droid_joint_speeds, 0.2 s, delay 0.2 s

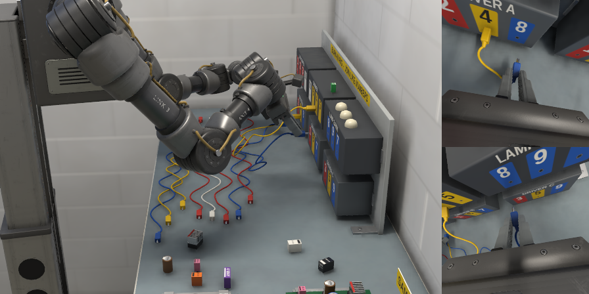R joints 33 -6 -31 93 -62 -94 107, 576 6 191, 58 6 -82, -17 -97 -18, 13. L joints 26 3 39 70 -37 -64 -11, 646 403 56, 60 -15 -79, -17 -98 5, 13. Torso joints 931. Base. Camera 107 -1428 813, 17 90 -41, 98 -19 -2

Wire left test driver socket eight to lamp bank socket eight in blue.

[0.17, 0.06, 0.00, -0.21, 0.09, 0.19, -0.07, 1.00, 0.17, 0.10, -0.12, -0.32, 0.16, 0.15, -0.06, 1.00, 0.000, 0.000, 0.000, 0.00]
